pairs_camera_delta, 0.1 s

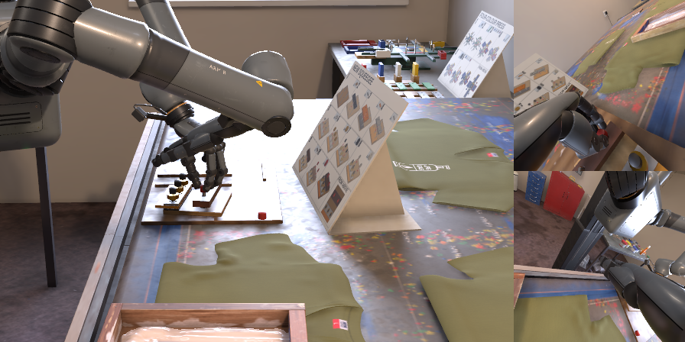R -83 24 1405, -3 94 35, -79 -24 57, 28, tips 58 103 74, 33 143 96, 6 153 101, -22 145 97. L -112 25 1779, 2 96 27, -88 -11 46, 10, tips 16 -33 123, 25 -59 125, 6 -60 124, -14 -43 56. Base. Camera 657, 0 -95 -32

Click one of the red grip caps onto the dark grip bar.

R: position x=+0 y=+0 z=+0 grip=+1 thumb thumb_x=+0 thumb_y=+0 thumb_z=+0 index index_x=+0 index_y=+0 index_z=+0 middle middle_x=+0 middle_y=+1 middle_z=+0 ring ring_x=+0 ring_y=+0 ring_z=+0 | L: position x=+0 y=+3 z=+0 grip=-10 thumb thumb_x=+1 thumb_y=-11 thumb_z=-3 index index_x=+0 index_y=+6 index_z=-2 middle middle_x=+0 middle_y=+3 middle_z=-1 ring ring_x=+0 ring_y=+1 ring_z=+1 | base forward=+0 left=+0 turn_left=+0.0
